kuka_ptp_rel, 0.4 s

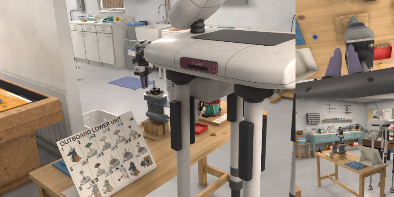R joints 60 120 -109 74 -55 83 -3, 786 -247 302, 0 0 -100, 16 -99 0, 15. Torso joints 656. Base. Camera -610 892 858, 73 -60 -33, -65 -75 -7

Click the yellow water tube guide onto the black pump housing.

PTP_REL {A1 -0.09, A2 -9.51, A3 12.20, A4 12.96, A5 -13.21, A6 2.50, A7 19.06}
GRIP(28.7)
